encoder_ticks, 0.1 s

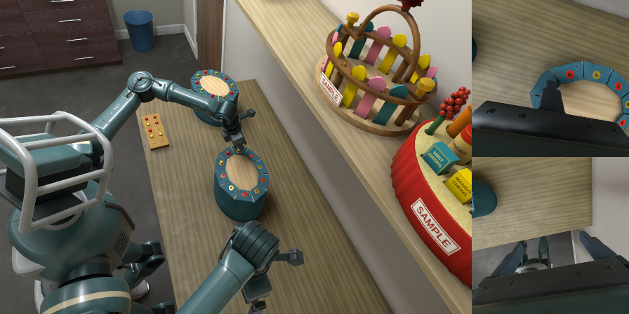R joints -14 140 38 91 -41 100 -151, 385 -288 413, 0 0 -100, 0 -100 0, 110. L joints 110 41 -108 85 -88 72 -137, 591 238 191, 33 0 -94, 0 -100 0, 0. Torso joints 344. Base. Camera 263 -437 1080, 26 56 -79, 94 -33 7
1891,3637,2477,3089,1584,3188,335,110,3301,2519,818,3018,1046,2872,495,0,344,0,0,2048

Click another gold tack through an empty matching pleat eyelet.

1891,3637,2477,3089,1584,3188,335,110,3299,2520,817,3018,1045,2870,495,0,344,0,0,2048
